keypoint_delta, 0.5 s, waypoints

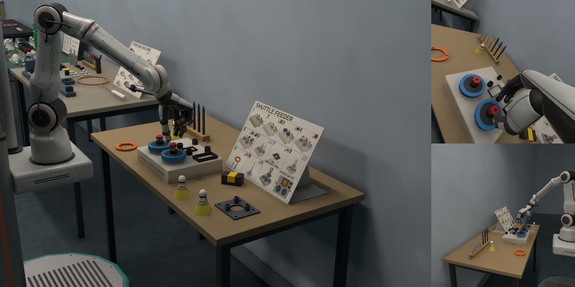R -167 706 2023, 1 100 0, 51 0 86, 45, tips 21 33 177, 34 99 178, 9 100 178, -14 57 94, -30 56 85. Base. Camera 875, 0 35 94, 100 0 0

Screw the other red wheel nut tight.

R499530500500501495495501508t500500500i500499500m500499500r500499500l500500499 B500500500
